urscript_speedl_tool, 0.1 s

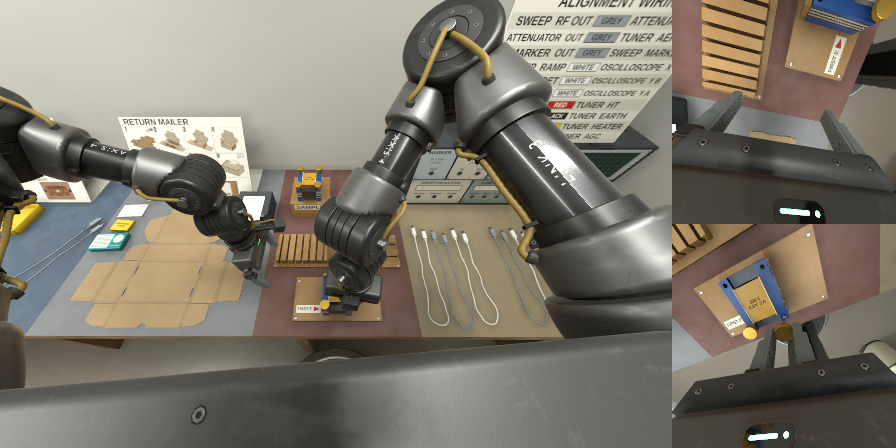R 35 538 167, 0 100 1, 98 0 -18, 24. L -178 548 268, 21 98 0, 0 0 -100, 110. Base. Head -4 54. Camera 671, 0 81 59, 100 0 0

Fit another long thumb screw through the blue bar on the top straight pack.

speedl(in_tool([0.004, -0.003, 0.038, 0.00, 0.00, -0.57]), a=5) # right
rq_move(225) # right
speedl(in_tool([0.000, 0.000, 0.000, 0.00, 0.00, 0.00]), a=5) # left
rq_move(0) # left
set_base([0.000, 0.000, 0.00])
set_head([0.00, 0.00])
